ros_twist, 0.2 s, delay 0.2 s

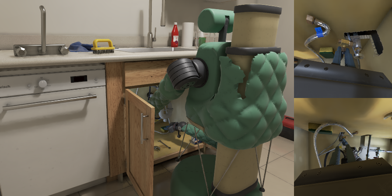R 723 -170 92, 92 12 -38, -24 93 -27, 20. L 926 -139 57, -3 -60 -80, 95 -26 16, 12. Base. Camera -732 950 906, 82 -51 -28, -53 -85 1

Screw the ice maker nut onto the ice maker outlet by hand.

right_twist: {linear: {x: 0.000, y: 0.000, z: 0.000}, angular: {x: 0.00, y: 0.00, z: 0.00}}
right_gripper: {position: 0.020}
left_twist: {linear: {x: 0.000, y: 0.000, z: 0.000}, angular: {x: 0.00, y: 0.00, z: 0.00}}
left_gripper: {position: 0.007}
cmd_vel: {linear: {x: 0.000, y: 0.000}, angular: {z: 0.00}}
